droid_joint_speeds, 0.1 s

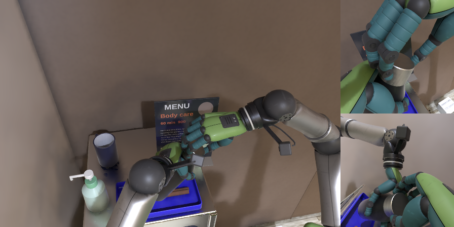R joints 133 34 -71 89 115 -66 3, 429 -3 259, 37 32 -87, 30 85 44, 40, tips 7 22 124, 24 75 125, 5 78 126, -14 74 122, -27 71 109. L joints 128 36 -79 90 122 -67 39, 448 5 185, -15 -48 -87, -81 57 -17, 36, tips 19 -23 123, 21 -73 124, 4 -74 124, -12 -80 122, -27 -84 109. Camera 118 330 771, 60 -47 -65, -62 -78 -1

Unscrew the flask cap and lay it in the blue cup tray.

[-0.16, -0.21, 0.22, -0.44, 0.60, -0.45, -1.47, 0.74, 0.019, 0.005, -0.003, 0.000, 0.000, 0.000, 0.000, 0.000, 0.000, 0.001, 0.019, -0.001, 0.000, 0.000, 0.000, -0.08, -0.41, 0.05, -0.74, 0.59, -0.76, -0.93, 0.78, 0.000, 0.000, 0.000, 0.000, 0.000, 0.000, 0.000, 0.000, 0.000, 0.000, 0.000, 0.000, 0.000, 0.000, 0.000]
